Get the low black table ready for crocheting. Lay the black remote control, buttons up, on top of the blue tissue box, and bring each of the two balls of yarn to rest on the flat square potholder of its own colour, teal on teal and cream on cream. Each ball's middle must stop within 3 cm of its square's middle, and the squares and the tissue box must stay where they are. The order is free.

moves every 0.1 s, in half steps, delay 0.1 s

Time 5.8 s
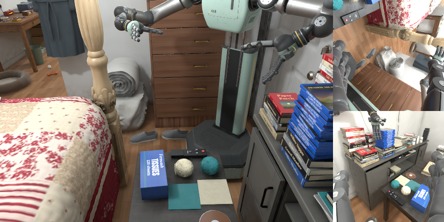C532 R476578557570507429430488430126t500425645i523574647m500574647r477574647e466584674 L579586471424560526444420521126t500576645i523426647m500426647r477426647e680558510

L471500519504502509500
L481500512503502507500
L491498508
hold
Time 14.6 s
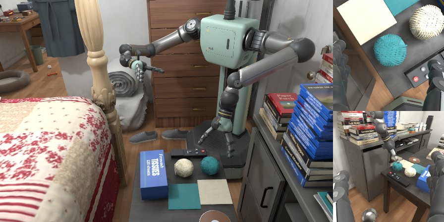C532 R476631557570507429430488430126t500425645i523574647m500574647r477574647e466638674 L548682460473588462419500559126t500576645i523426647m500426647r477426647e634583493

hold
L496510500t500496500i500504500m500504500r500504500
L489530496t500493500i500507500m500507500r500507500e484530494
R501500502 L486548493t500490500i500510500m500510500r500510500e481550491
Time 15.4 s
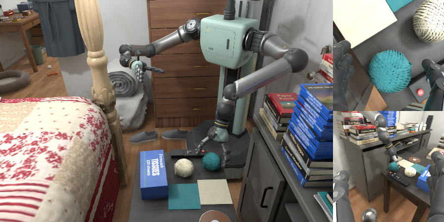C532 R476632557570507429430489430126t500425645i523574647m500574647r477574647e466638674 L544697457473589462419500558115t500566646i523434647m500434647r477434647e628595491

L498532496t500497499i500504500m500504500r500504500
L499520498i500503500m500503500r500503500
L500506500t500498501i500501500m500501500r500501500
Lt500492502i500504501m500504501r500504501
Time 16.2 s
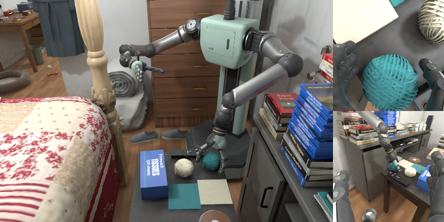C532 R476632557570507429430488430126t500425645i523574647m500574647r477574647e466638674 L544703456473588462419500558099t500559645i523443647m500443647r477443647e626598491

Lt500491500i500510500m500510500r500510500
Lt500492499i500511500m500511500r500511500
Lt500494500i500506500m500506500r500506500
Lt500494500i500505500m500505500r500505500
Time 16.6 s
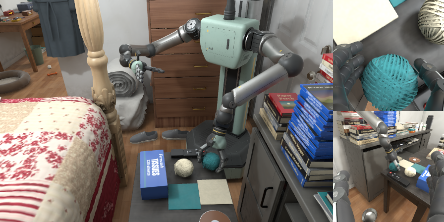C532 R476632557570507429430488430126t500425645i523574647m500574647r477574647e466638674 L544703456473588462419500558078t500550645i523455646m500455646r477455646e626598491

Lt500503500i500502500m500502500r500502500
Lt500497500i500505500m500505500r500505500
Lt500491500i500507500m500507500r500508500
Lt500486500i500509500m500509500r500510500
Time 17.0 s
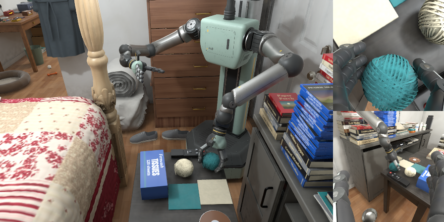C532 R476632557570507429430488430126t500425645i523574647m500574647r477574647e466638674 L544703456473588462419500558071t500548645i523459646m500459646r477457646e626598491

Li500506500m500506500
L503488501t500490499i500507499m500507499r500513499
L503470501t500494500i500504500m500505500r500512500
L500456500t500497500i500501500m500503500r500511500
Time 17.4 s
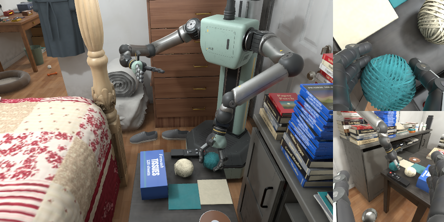C532 R476632557570507429430489430126t500425645i523574647m500574647r477574647e466638674 L544700456473588462419500558061t500543645i523467646m500465646r477457647e627597491

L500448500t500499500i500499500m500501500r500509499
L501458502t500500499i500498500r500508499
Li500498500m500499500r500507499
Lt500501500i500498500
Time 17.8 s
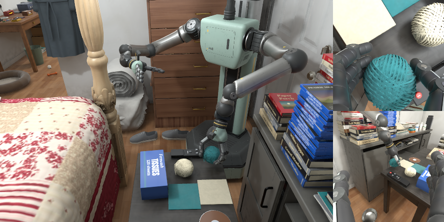C532 R476632557570507429430488430126t500425645i523574647m500574647r477574647e466638674 L544693456473588462419500558063t500546645i523466646m500465646r477459647e629593491

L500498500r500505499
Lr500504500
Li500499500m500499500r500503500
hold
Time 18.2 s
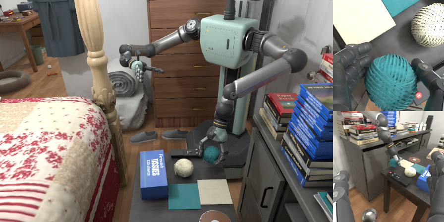C532 R476632557570507429430488430126t500425645i523574647m500574647r477574647e466638674 L544693456473588462419500558065t500547645i523465646m500464646r477460647e629593491

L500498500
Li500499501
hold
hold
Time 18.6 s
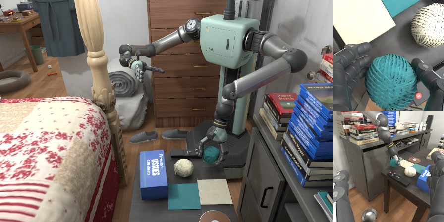C532 R476632557570507429430488430126t500425645i523574647m500574647r477574647e466638674 L543693456473588462419500558066t500547645i523464647m500464646r477460647e629593491

L489476485499502503500
L475454467497504503500
L461454449493508505500
L450468434492510508500
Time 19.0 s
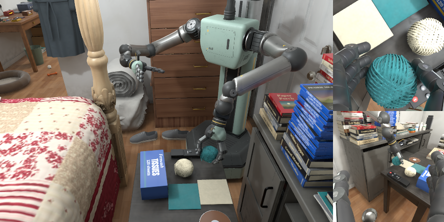C532 R476631557570507429430488430126t500425645i523574647m500574647r477574647e466638674 L538686449469587461421500561066t500547645i523464647m500464646r477461647e627591491

L440482421491512508500
L436492419489514509500
L436498417488516512500
L438504418488514512500
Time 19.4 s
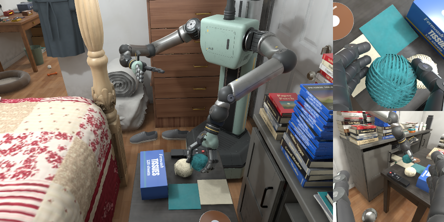C532 R476632557570507429430489430126t500425645i523574647m500574647r477574647e466638674 L523684431459581458428499569066t500547645i523464647m500464646r477461647e615595492

L441518425488514512500
L447536432489514509500
L463552450491510508500
L477560473
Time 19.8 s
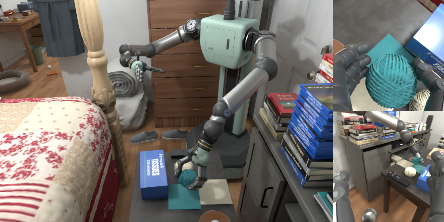C532 R476632557570507429430489430126t500425645i523574647m500574647r477574647e466638674 L511691417450575457435499576066t500547645i523464647m500464646r477461647e600607496

L491552489497502503500
L495536498r500502500
L500520500t500499500r500501500
Lt500501500r500499500
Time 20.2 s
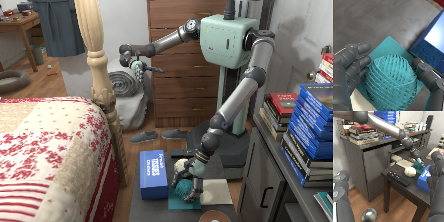C532 R476632557570507429430488430126t500425645i523574647m500574647r477574647e466638674 L509700414448574457436499577066t500547645i523464647m500464646r477461647e593616499

Li500499500m500499500
Lt500502500i500498500m500498500r500498500
Lt500502500r500498500
L503498503t500504500i500496500m500496500r500496500
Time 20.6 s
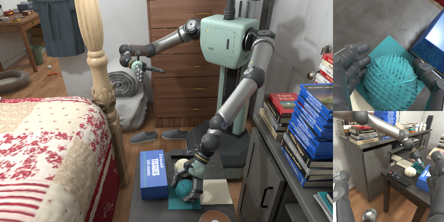C532 R476632557570507429430488430126t500425645i523574647m500574647r477574647e466638674 L509700414448574457435499576069t500549645i523462647m500463646r477459647e593616499

Lt500508500i500491500m500491500r500492500
Lt500511500i500486500m500485500r500489500
Lt500510500i500485500m500485500r500489500
Lt500506500
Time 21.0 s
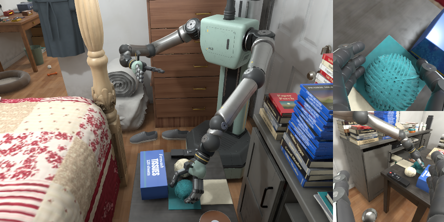C532 R476632557570507429430488430126t500425645i523574647m500574647r477574647e466638674 L509700414448574457435499576092t500558645i523449647m500449647r477449647e593616499

Lt500502500
hold
Lt500499500
Lt500499500m500499500r500499500
Lt500503500i500496500m500496500r500495500
Lt500504500i500495500m500494500r500494500
Lt500503500
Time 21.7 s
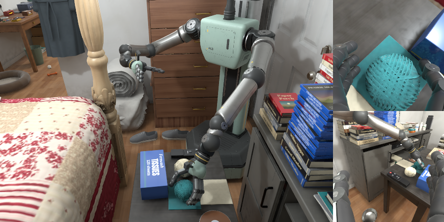C532 R476632557570507429430488430126t500425645i523574647m500574647r477574647e466638674 L509700414448574457435499576104t500562645i523441647m500440647r477441647e593616499

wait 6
L503496503
L506496504
hold
L503498503
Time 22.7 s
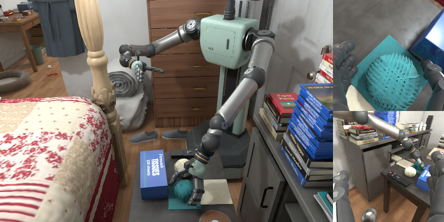C532 R476632557570507429430488430126t500425645i523574647m500574647r477574647e466638674 L510700415448574457435499576106t500562645i523440647m500439647r477440647e594615499

hold
hold
L512470512m500501500
L523444527
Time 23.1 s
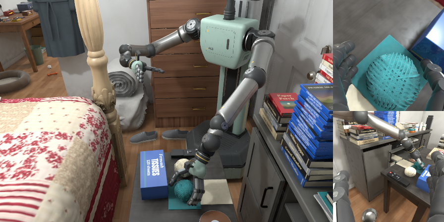C532 R476632557570507429430489430126t500425645i523574647m500574647r477574647e466638674 L510698416448574457435499576106t500562645i523440647m500439647r477440647e597613497

L526432550500498500500
L523438573503496497500m500499500e564432481
L515452591508490492500m500499500e535438491
L507472602513484486500e505454502
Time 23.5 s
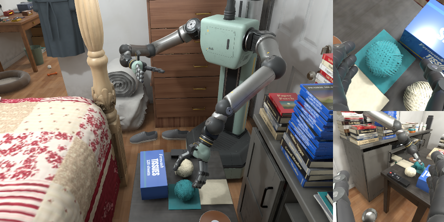C532 R476631557570507429430488430126t500425645i523574647m500574647r477574647e466638674 L516685430452576456432500573106t500563645i523440647m500439647r477439647e612597492

L501486604517482484500
L501494602517480484500
L499494590514484487500
L500496572509490490500
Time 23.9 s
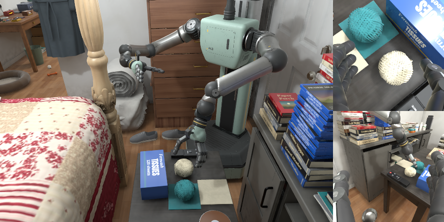C532 R476632557570507429430488430126t500425645i523574647m500574647r477574647e466638674 L516683452466585460423500564106t500563645i523440647m500439647r477439647e608592493

L502496540504494494500
hold
hold
hold
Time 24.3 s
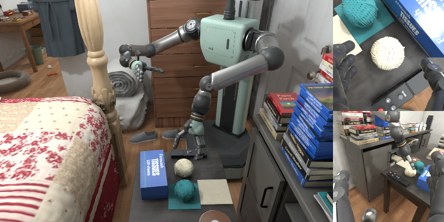C532 R476632557570507429430488430126t500425645i523574647m500574647r477574647e466638674 L517683457470587460421501562106t500563645i523440647m500439647r477439647e607591494

hold
hold
L500500500
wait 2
L501498502
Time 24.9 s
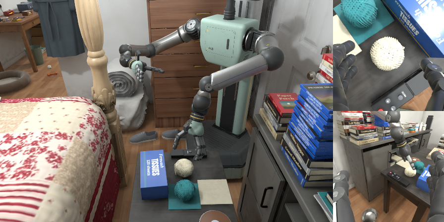C532 R476632557570507429430488430126t500425645i523574647m500574647r477574647e466638674 L516683457470587461421501562106t500563645i523440647m500439647r477439647e606591494

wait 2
L498526496501500502500
L496556491
L495572489
L492566491501502502500
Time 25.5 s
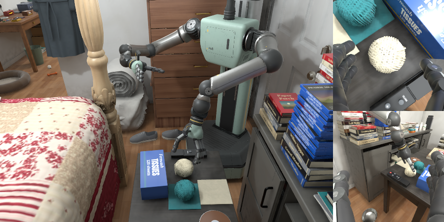C532 R476632557570507429430488430126t500425645i523574647m500574647r477574647e466638674 L515692455469587461421500562106t500563645i523440647m500439647r477439647e603597494

L494556492
L498540494
L499520498
hold
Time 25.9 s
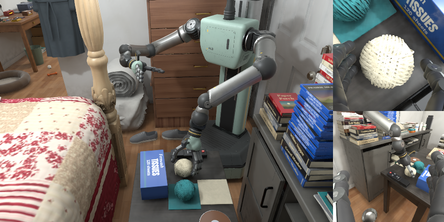C532 R476632557570507429430488430126t500425645i523574647m500574647r477574647e466638674 L514703454469587462422499563106t500563645i523440647m500439647r477439647e601603495

hold
Lt500498500m500502500r500501500
Lt500495500i500504500m500505500r500504500
Lt500491500i500507500m500508500r500508500
Lt500489500i500510500m500510500r500510500
Li500511500m500511500r500511500
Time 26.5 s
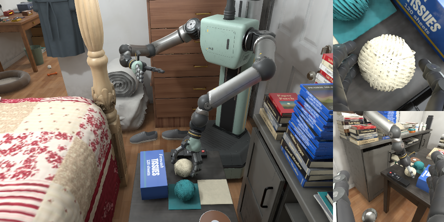C532 R476632557570507429430488430126t500425645i523574647m500574647r477574647e466638674 L514703454468587462422499563094t500557645i523445647m500445647r477445647e601603495

Lt500494500i500511500m500510500r500510500
Lt500495500i500504500m500505500r500504500
Lt500506500i500504500m500499500r500504500
Lt500499501i500501500m500503501r500502500
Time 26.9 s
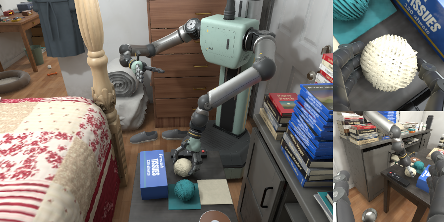C532 R476632557570507429430488430126t500425645i523574647m500574647r477574647e466638674 L514703454468587462422499563083t500552645i523455647m500452646r477454647e601603495

Lt500492500i500504499m500506500r500505499
L501496502t500481499i500509499m500513499r500510499
L501480502t500483499i500509499m500512499
L503462501t500483499i500510499m500513499r500510499
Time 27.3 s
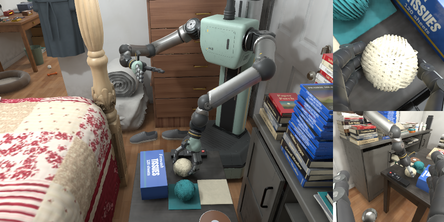C532 R476632557570507429430489430126t500425645i523574647m500574647r477574647e466638674 L514703454468587462422499563079t500551645i523458646m500454647r477457646e601602495

L503452501
L501450502i500508500
L500466500t500486500i500506500m500509500r500507500
Lt500489500i500504500m500507500r500506500
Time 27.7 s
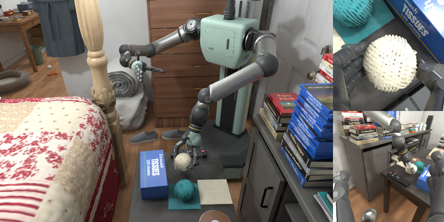C532 R476632557570507429430488430126t500425645i523574647m500574647r477574647e466638674 L514693454468587461422499563075t500549645i523461646m500457646r477460646e603597494

Lt500492500i500502500m500506500r500504500
Lt500495500i500501500m500504500r500503500
L506496498t500498500i500500501m500503500r500501500
L520482487t500499500i500499500m500502500
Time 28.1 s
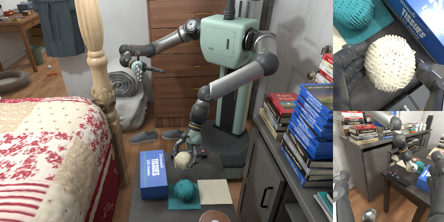C532 R476632557570507429430488430126t500425645i523574647m500574647r477574647e466638674 L514693453468587462422499563073t500548645i523461647m500458646r477460646e603597494

L537470471499502498500
L557472451501506497500
L572484440503508497500t500497500i500502500m500504500r500503500
L578492434504508498500
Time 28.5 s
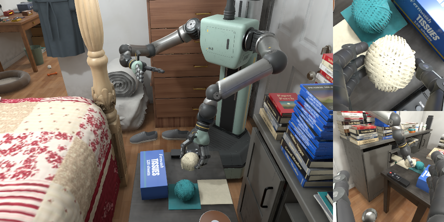C532 R476632557570507429430488430126t500425645i523574647m500574647r477574647e466638674 L525688444469588463424500565073t500549645i523460647m500458647r477460646e613594492

L584498431502510499500e548494495
L581510435501510497500r500502500e538504497
L573520438501508497500t500498500m500503500r500501500e525514498
L551542456502506499500m500502500
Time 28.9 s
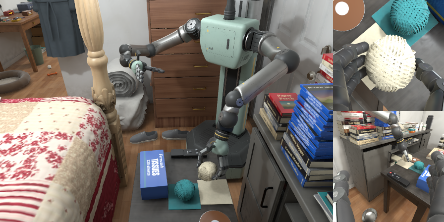C532 R476631557570507429430488430126t500425645i523574647m500574647r477574647e466638674 L542690429468589467429500570073t500549645i523461647m500458647r477461646e622595491

L522552475500504500500t500499500
L506548489
L500534496i500499500
L500518500500500500500
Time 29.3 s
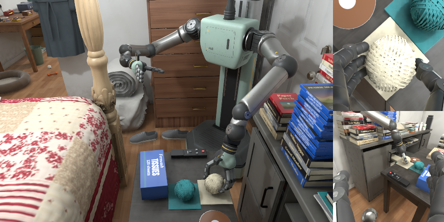C532 R476632557570507429430489430126t500425645i523574647m500574647r477574647e466638674 L545701425467589468430500572073t500549645i523461647m500458647r477461646e620601491

hold
Lt500499500
hold
Lr500500501
Lt500503501i500495501m500497501r500495500
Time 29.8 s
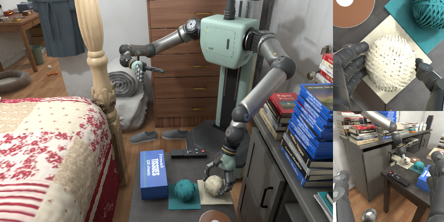C532 R476632557570507429430488430126t500425645i523574647m500574647r477574647e466638674 L544701425467589468430500572073t500549645i523461647m500458647r477461647e619601491

Lt500511503i500484503m500491502r500471500
Lt500521501i500477501m500477501r500453493
Lt500520500i500472499m500475500r500455489
Lt500516498r500468485
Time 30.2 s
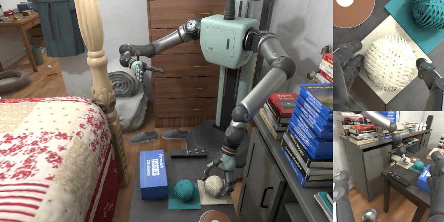C532 R476632557570507429430488430126t500425645i523574647m500574647r477574647e466638674 L544701425467589468430500572103t500563647i523442649m500442649r477425645e619601491

Li500489498m500490498r500484490
Lm500494499r500489492
Lt500503499m500496499
L502494504t500500499i500501499m500501499r500495496
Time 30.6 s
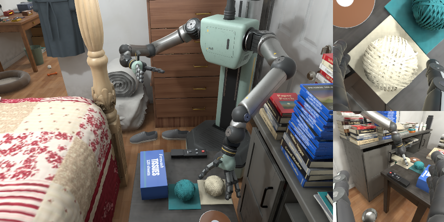C532 R476632557570507429430488430126t500425645i523574647m500574647r477574647e466638674 L544701425467589468430500572126t500575645i523427647m500427647r477400632e619601491

L509470511t500495500i500505500m500506500
L518444523t500492500i500508500m500509500r500499499
L521426539500506500500t500490500i500509500m500506500
L514428553500512500500t500491500i500504500m500504500
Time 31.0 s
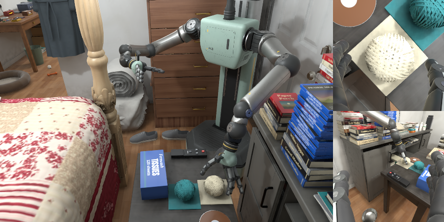C532 R476632557570507429430488430126t500425645i523574647m500574647r477574647e466638674 L547693428467589468431500572117t500569645i523434647m500434647r477398629e628595491

L495454565500522500500t500492499i500505499m500505499
L478484575502532499500t500493500i500506500m500508500
L471498578502536499500t500494500i500509500m500510500
L472498575500536500500t500494500i500510500m500510500
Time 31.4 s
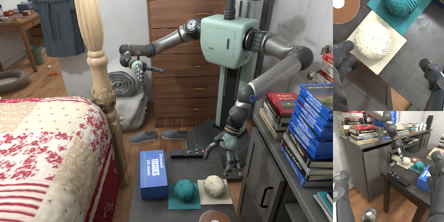C532 R476632557570507429430488430126t500425645i523574647m500574647r477574647e466638674 L545686443462589475446500584100t500559645i523441647m500442647r477397629e635591492

L472498577500536500500t500493500i500511500m500511500
L471498578501534502500t500493500i500511500m500510500
L469500579501536502500t500493500i500505500m500505500
L472502575502536499500t500493500i500505500m500504500e482492499
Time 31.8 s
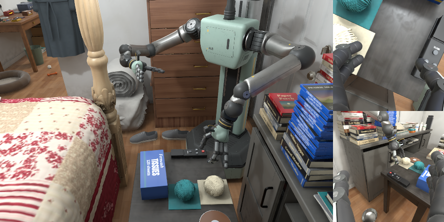C532 R476632557570507429430488430126t500425645i523574647m500574647r477574647e466638674 L539686460456588485470501595081t500553645i523454647m500454647r477397629e636590492

L470506576502536499500t500501500i500501500m500501500e470476500
L470512576501534502500t500499500i500505500m500505500r500502502e453460503
L476522565501524502500t500501500i500501500m500501500r500499500e455474502
L481528552500514500500t500496499e467500499
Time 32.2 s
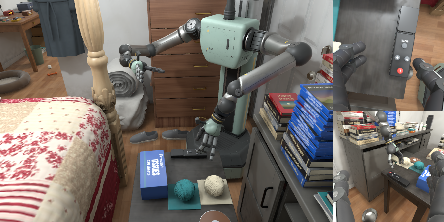C532 R476632557570507429430488430126t500425645i523574647m500574647r477574647e466638674 L532688477454589498495500600075t500550646i523457647m500458647r477398630e628584492

L491520530500506500500t500498500i500501500m500501500e478506499
Lt500492500i500506500m500505500r500502501e491502499
Lt500499500i500499500m500499500r500500499
L503498501t500499500i500499500m500499500
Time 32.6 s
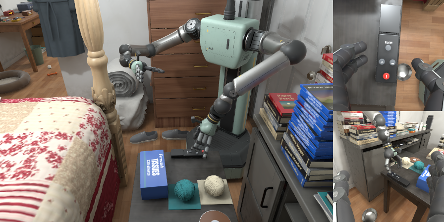C532 R476632557570507429430488430126t500425645i523574647m500574647r477574647e466638674 L530692482454589500499500600069t500546645i523460647m500460647r477400632e626584492

L501502502t500499500i500497500m500497500r500498498
L496522502r500498498
L491544499e471520497
L489556500r500495496e460528498
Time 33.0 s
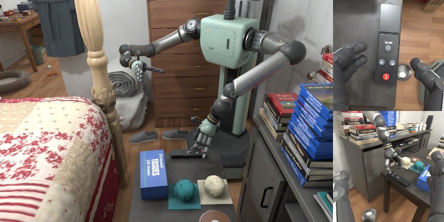C532 R476632557570507429430488430126t500425645i523574647m500574647r477574647e466638674 L530695482454589500500500600070t500545645i523458647m500457647r477403634e623587492

L489556500e462528499
L492544501r500494494e471526499
L496532502r500497497e480520500
L498516501r500497497e485514500
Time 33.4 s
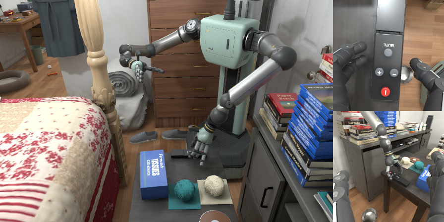C532 R476632557570507429430489430126t500425645i523574647m500574647r477574647e466638674 L527706482454589500499500600070t500545645i523458647m500457647r477399631e617592492

Le496508500
hold
Lt500499500i500502500m500502500r500498498
Lt500495500i500505500m500505500r500498498
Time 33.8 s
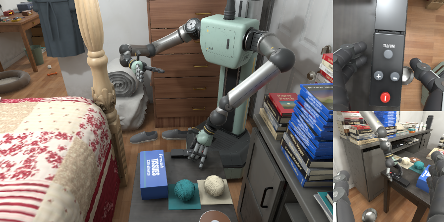C532 R476632557570507429430488430126t500425645i523574647m500574647r477574647e466638674 L527707482453588499499500600070t500545645i523458647m500457647r477400631e617593492

L503500501t500492500i500508500m500509500
Lt500489500i500510500m500512500
Lt500488500i500511500m500512500
Lt500489500i500505500m500512500
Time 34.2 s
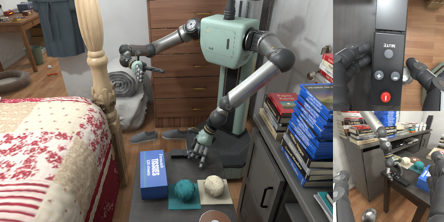C532 R476632557570507429430488430126t500425645i523574647m500574647r477574647e466638674 L527707482453588499499501600052t500535645i523468647m500466647r477400632e617593492

Lt500495500i500499500m500505500
Lt500498499i500502499m500501500
Lt500489497i500511498m500508498r500499499
Lt500479493i500519495m500516496r500501501
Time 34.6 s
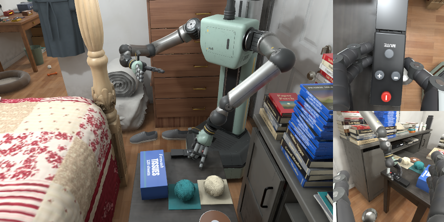C532 R476632557570507429430488430126t500425645i523574647m500574647r477574647e466638674 L527707482453588499499501600047t500532645i523468647m500468647r477401632e617593492

L501498502t500472490i500523494m500522494r500504504
L501478502m500522494r500506505
L501452502i500523494r500506505
L500434500m500522494r500506504
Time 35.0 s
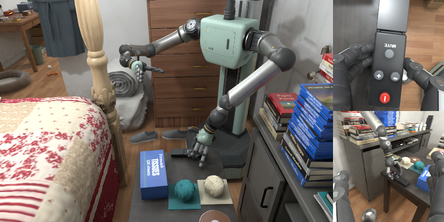C532 R476632557570507429430489430126t500425645i523574647m500574647r477574647e466638674 L527703482454589500499500600044t500531645i523470647m500469646r477406637e618590492

L502432499
L500454500
hold
hold
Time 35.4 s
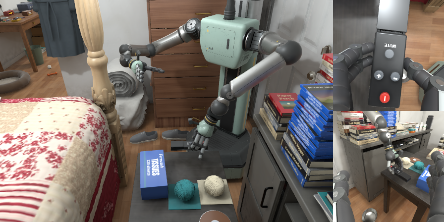C532 R476632557570507429430488430126t500425645i523574647m500574647r477574647e466638674 L527694482454589500499500600044t500531645i523470647m500469646r477415643e621585492

hold
L494470496501496502500
L484444489501488502500
L475438487499478503500
